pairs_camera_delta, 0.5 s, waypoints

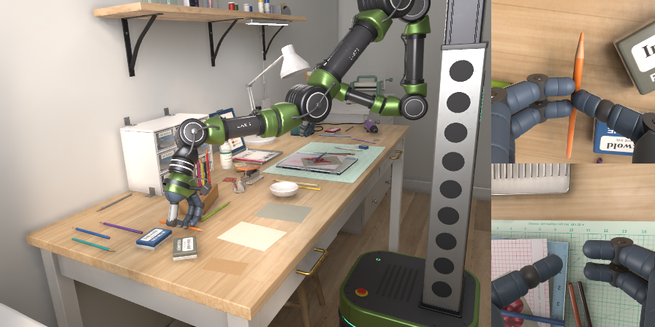R 240 -115 1651, -36 88 30, 41 -14 90, 17, tips 0 -18 129, 12 17 130, -12 16 130. L -148 163 998, 11 93 35, -49 36 -80, 0, tips 0 8 129, 12 -7 131, -12 -7 131. Base. Camera 1188, -6 -96 -28

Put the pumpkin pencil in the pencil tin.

R: position x=+0 y=+0 z=+0 grip=+1 thumb thumb_x=+0 thumb_y=+0 thumb_z=+0 index index_x=+0 index_y=-1 index_z=-1 middle middle_x=+0 middle_y=-1 middle_z=-1 | L: position x=+52 y=-52 z=-1 rotation rx=-3.1 ry=-11.5 rz=+2.5 thumb thumb_x=+0 thumb_y=-14 thumb_z=-10 index index_x=+0 index_y=+13 index_z=-8 middle middle_x=+0 middle_y=+13 middle_z=-8 | base forward=+0 left=+0 turn_left=+0.0
